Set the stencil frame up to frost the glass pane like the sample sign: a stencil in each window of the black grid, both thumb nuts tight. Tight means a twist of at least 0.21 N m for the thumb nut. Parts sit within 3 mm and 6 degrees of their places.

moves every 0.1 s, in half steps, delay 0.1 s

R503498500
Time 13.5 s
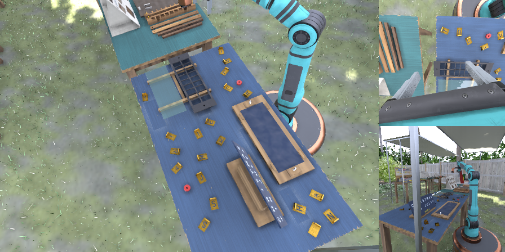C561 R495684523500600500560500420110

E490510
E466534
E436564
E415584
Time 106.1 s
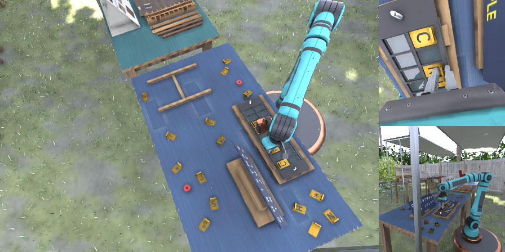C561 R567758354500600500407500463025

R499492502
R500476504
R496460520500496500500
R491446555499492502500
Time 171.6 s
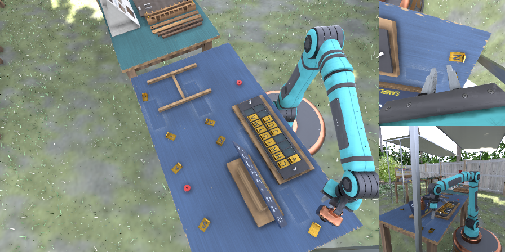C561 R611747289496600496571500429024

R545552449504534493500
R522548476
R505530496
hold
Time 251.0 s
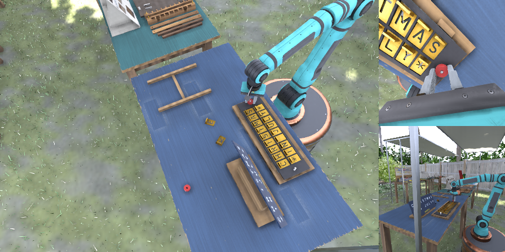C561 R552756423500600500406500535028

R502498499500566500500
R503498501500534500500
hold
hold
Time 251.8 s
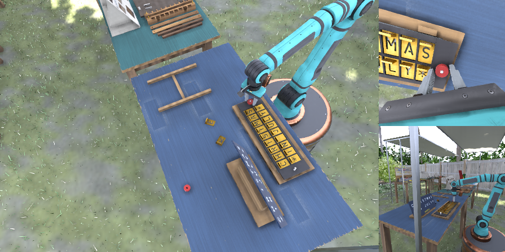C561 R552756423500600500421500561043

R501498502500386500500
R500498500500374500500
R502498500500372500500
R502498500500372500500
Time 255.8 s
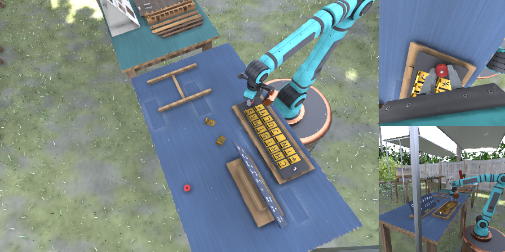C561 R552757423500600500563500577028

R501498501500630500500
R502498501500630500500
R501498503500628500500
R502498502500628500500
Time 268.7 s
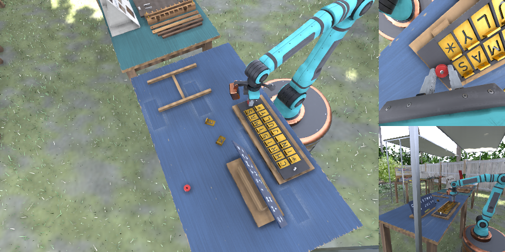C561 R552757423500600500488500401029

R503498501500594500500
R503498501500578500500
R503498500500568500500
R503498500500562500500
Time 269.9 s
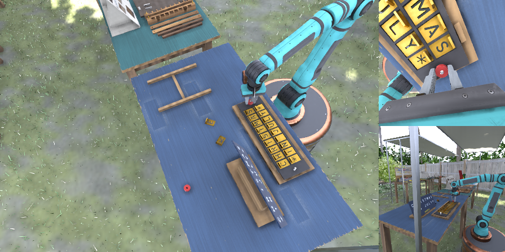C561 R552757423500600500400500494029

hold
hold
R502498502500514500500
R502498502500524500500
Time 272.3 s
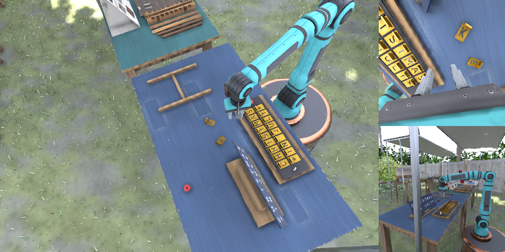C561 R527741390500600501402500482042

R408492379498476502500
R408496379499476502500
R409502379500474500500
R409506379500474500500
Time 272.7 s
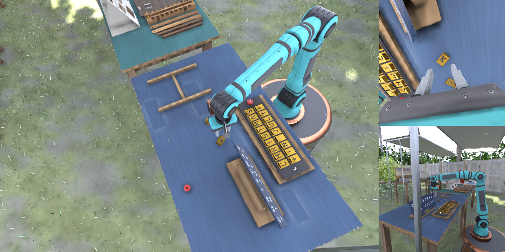C561 R510739367500600500406500467042

R410510380497476501500
R409512381497476501500
R409512382497476501500
R407512382497474501500
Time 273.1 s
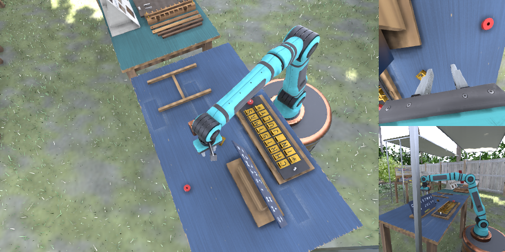C561 R493741345500600501412501453042

R407514382499476502500
R410518385499476502500
R426536401499480502500
R448560430497486500500
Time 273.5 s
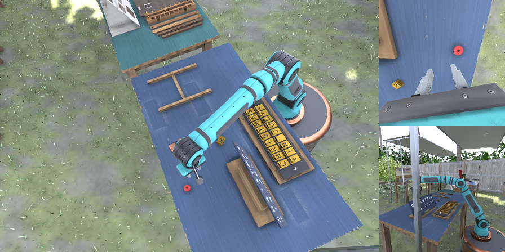C561 R476744323500600501421501439042

R472570464498492499500
R489564488
R497542500
R500520503
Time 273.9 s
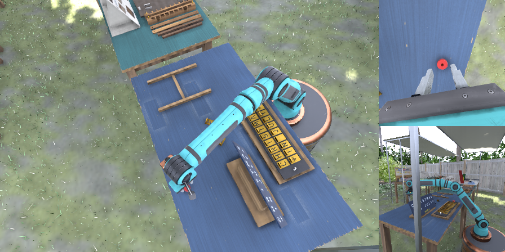C561 R468756313501600500425501434042

R500504503
hold
hold
hold
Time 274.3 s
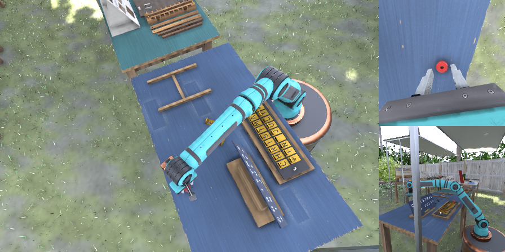C561 R468759313501600500425500434042

R501508501
R501520501
R501528501
R500526503
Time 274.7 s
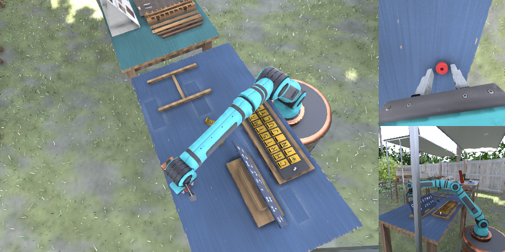C561 R468761313501600500425501434042

R502518504
hold
hold
hold
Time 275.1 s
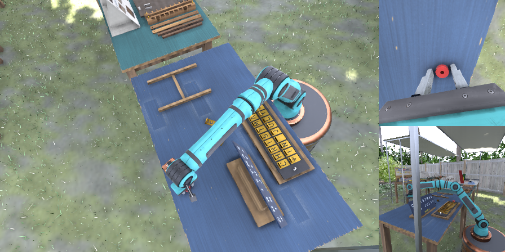C561 R468765313501600500425501434042

hold
R500496500499500501460
R501496501499500501460
R501496501500500500468
hold
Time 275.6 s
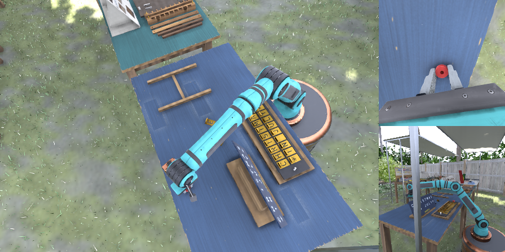C561 R469764313500600500425500434028

R499488501
R500470503
R505434507499494501500
R512398513499484501500
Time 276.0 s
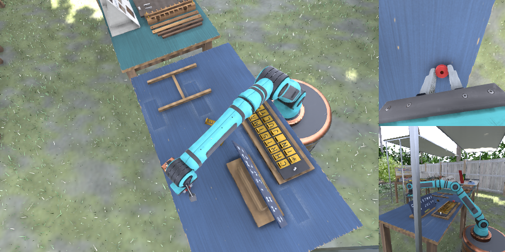C561 R468762313500600500425500434028

R527380533500460500500
R548386557500428500500
R564406579500400500500
R574424587500386500500
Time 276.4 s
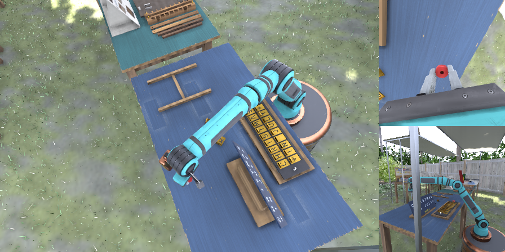C561 R474742320500600500449500414028

R576434590500382500500
R576440588500382500500
R576440589500382500500
R577438591500382500500
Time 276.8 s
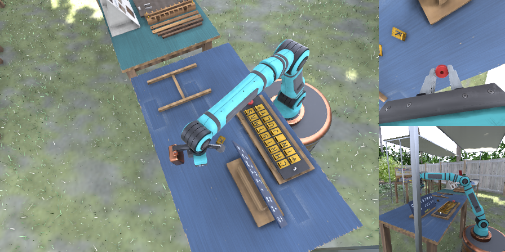C561 R488730336500600500522500402028

R576438590500380500500
R577440588500380500500
R578446581500382500500
R582454570502382499500
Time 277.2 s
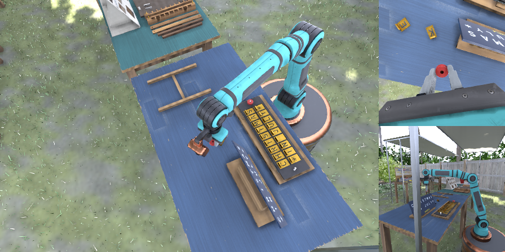C561 R502720352500600500584500445028

R588468551502382499500
R595486529502380499500
R603506507500382500500
R612522485500382498500
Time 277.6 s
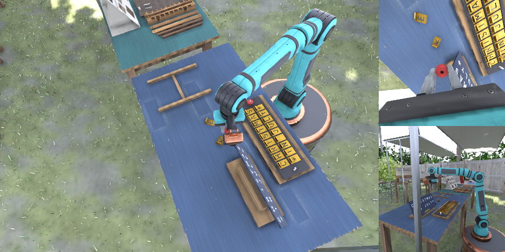C561 R518715360499600500598501518028

R620536465501382498500
R623546450501380498500
R625554442500380500500
R626556440499382499500
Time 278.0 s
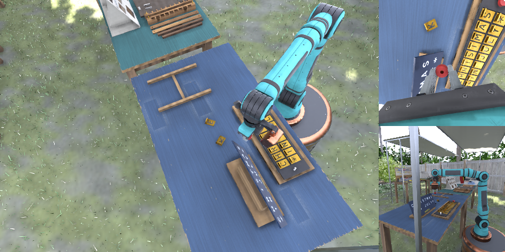C561 R540722354499600501559500581028

R627556439499382498500
R627556440499382498500
R628556439500380498500
R628556439500380498500
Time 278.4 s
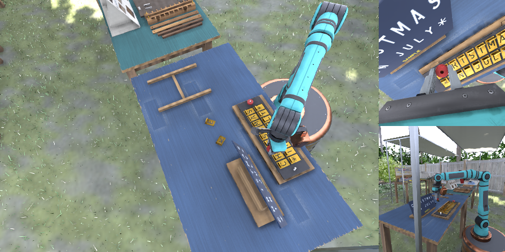C561 R563733343499600500487500599028

R623558440500384498500
R615562444501392498500
R590560458499416497500
R556554474499448499500
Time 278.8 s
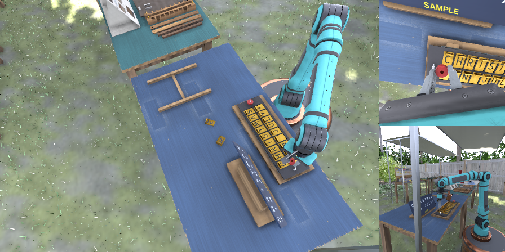C561 R585744332499600501425499566028

R525540490499476498500
R508522497
hold
hold
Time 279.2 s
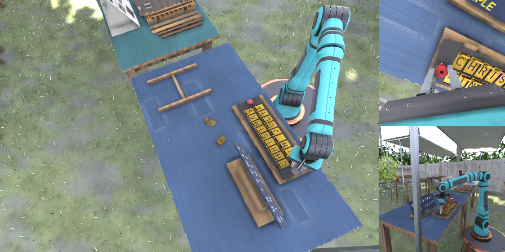C561 R590751330500600500415500552028

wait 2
R498500501
R498502501
R499506503
R499506503
R500508504
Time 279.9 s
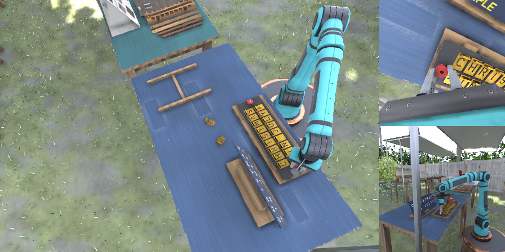C561 R590752329500600500415500552028

R501512502
R501510502
R501508502
R501508502
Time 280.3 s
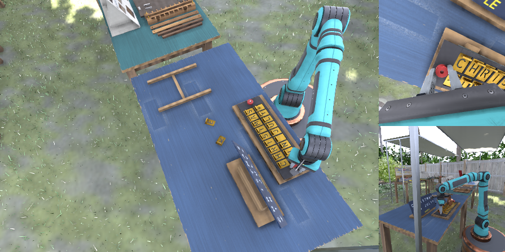C561 R590754330500600500415500552028

R501508502
hold
R501498502500500500500
hold
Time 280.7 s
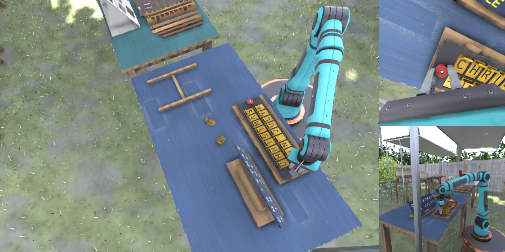C561 R589756330500600501415499552028

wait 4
R501498502497528499500
R502498503497562499500
R502498503498596501500
R503498503500614500500
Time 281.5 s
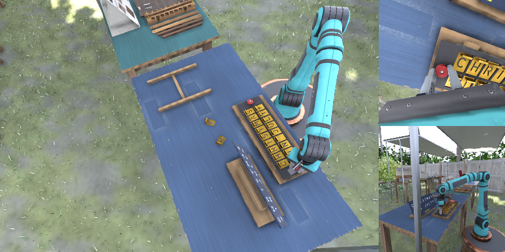C561 R589756330500600500425500566028

R503498503498626499500
R503498502498630499500
R504498501498630499500
R504498502498630500500
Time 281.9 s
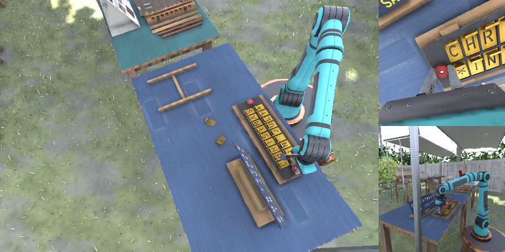C561 R589756330500600501491499600028

R502498502498630500500
R503498501498630501500
R503498501498630501500
R503498500497630500500
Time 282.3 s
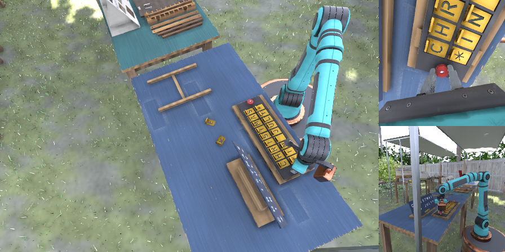C561 R589756330500600501567500574028

R503498500498630499500
R502498501498630499500
R502498500498630500500
R502498500498630500500
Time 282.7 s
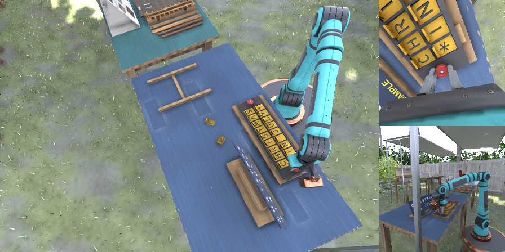C561 R590756330500600501600500501028

R502498500498630500500
R502498499498628501500
R502498499500628500500
R501498501500630500500
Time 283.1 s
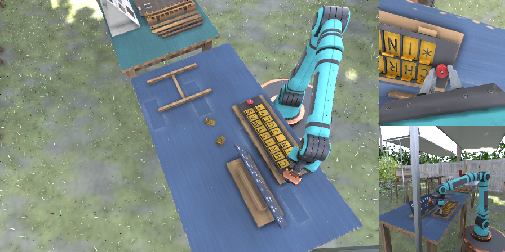C561 R590756330501600500568500427028

R502498501499630502500
R500498500499630502500
R500498502500630500500
R500498502500630500500
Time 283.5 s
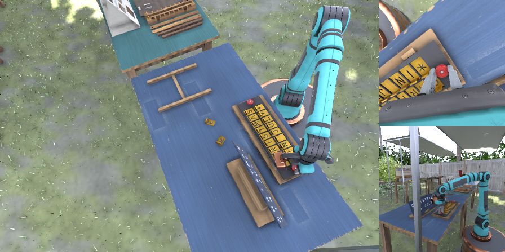C561 R590756330500600500492500400028

R501498502500630500500
R501498502500628500500
R501498502500628500500
R500498503500618500500
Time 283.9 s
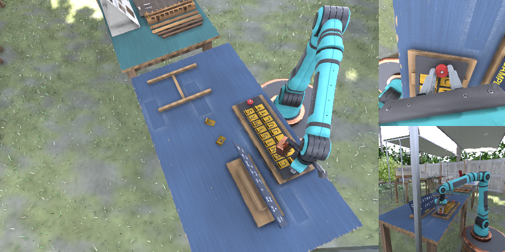C561 R590756330500600500421500438028

R501498503500602500500
R501498502500566500500
R502496502500532498500
hold
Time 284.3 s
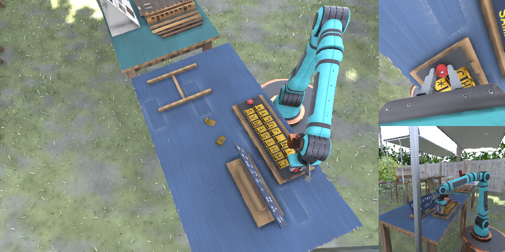C561 R590756330499600500400499499028

hold
R502496504500470500515
R502498504500440500508
R502498504500404500500
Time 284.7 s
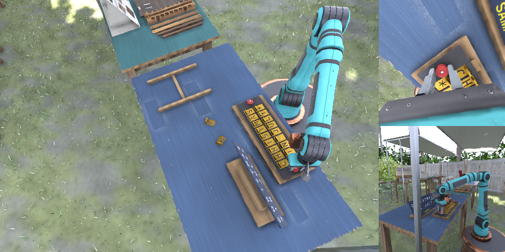C561 R590756330500600500400500499040

R500498502500386498500
R499496502500374500500
R499496502500372500500
R500496503500370500500
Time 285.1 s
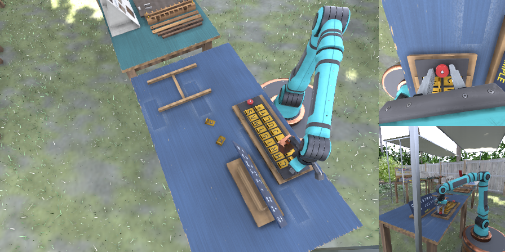C561 R590756330500600500423500437036

R501498502500370500500
R501498502500372500500
R501498502498372501500
R500496504498372500500
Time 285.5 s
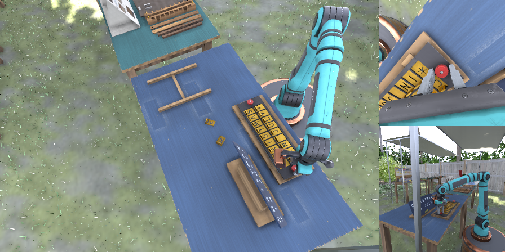C561 R590756330500600501495501400036

R499496504498370500500
R500496504500370500500
R501498503500372500500
R501498501500372500500
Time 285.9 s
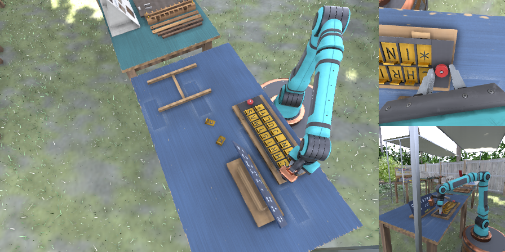C561 R590756330500600500570500429036

R499498503500372500500
R499498503500370500500
R500498502500370498500
R500496502500370498500
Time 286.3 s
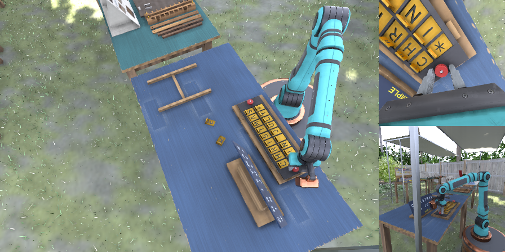C561 R590756330499600500600501503036

R500496502500372500500
R501496503500372500500
R500498503500372500500
R500498503500372500500
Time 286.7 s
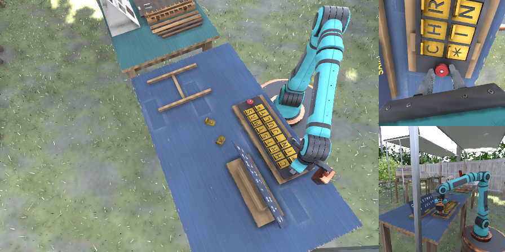C561 R590756330500600500565500576036

R499498503500372500500
R501496502500370500500
R500498502500370500500
R500498502500372500500
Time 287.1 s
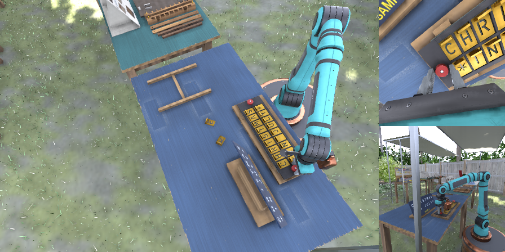C561 R590756330500600500489500599036

R501498503502384501500
R501496503502400501500
R502498501500432500500
R500498503
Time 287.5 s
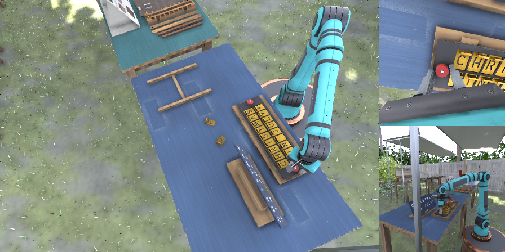C561 R590756330500600500424500565036

hold
hold
hold
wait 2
R500496504
